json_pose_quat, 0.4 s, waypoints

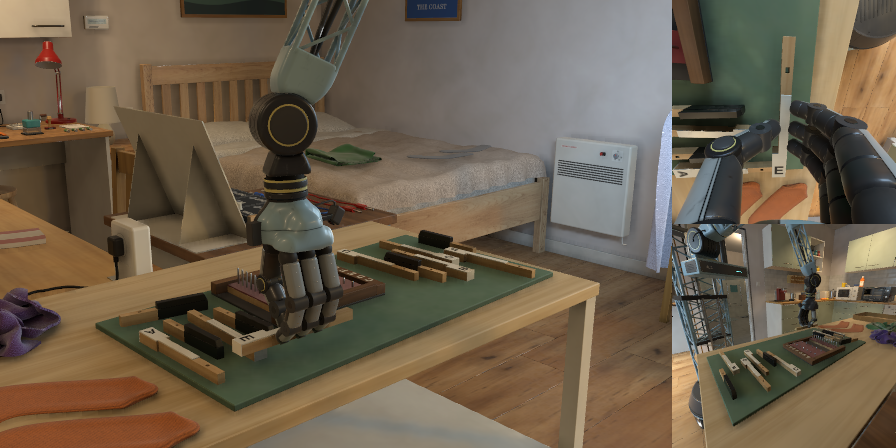R 665 290 71, -5 2 -100, -93 36 6, 8, tips 0 -16 176, 30 15 178, 0 15 178, -30 15 178. Camera 144 1132 473, 46 -85 -26, -88 -47 0
{"arm": {"position": [0.665, 0.290, 0.071], "rotation": [0.016, 0.566, -0.824, -0.025], "gripper": 0.008, "thumb": [0.000, -0.016, 0.176], "index": [0.030, 0.015, 0.178], "middle": [0.000, 0.015, 0.178], "ring": [-0.030, 0.015, 0.178]}}

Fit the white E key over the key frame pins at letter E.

{"arm": {"position": [0.681, 0.257, 0.102], "rotation": [0.014, 0.365, -0.931, -0.028], "gripper": 0.000, "thumb": [0.000, -0.006, 0.173], "index": [0.030, 0.011, 0.176], "middle": [0.000, 0.011, 0.176], "ring": [-0.030, 0.011, 0.176]}}
